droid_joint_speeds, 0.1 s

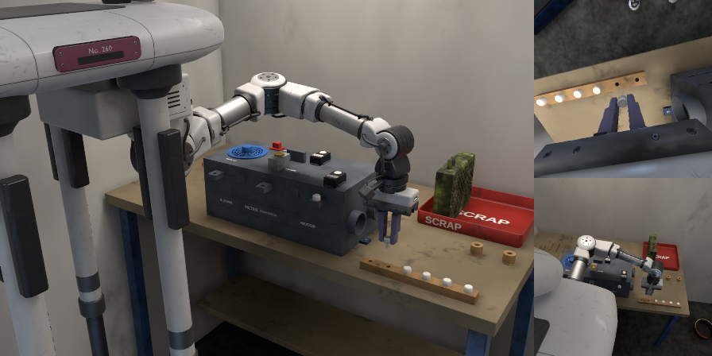R joints -9 99 97 107 -97 -80 -102, 586 -337 73, 0 0 -100, -8 100 0, 16. Torso joints 633. Base. Camera -447 -881 670, 70 61 -37, 65 -76 -2

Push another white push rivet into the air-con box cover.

[-0.34, 0.19, -0.23, -0.09, -0.25, -0.18, 0.41, 1.00, 0.004, 0.000, 0.000, 0.00]
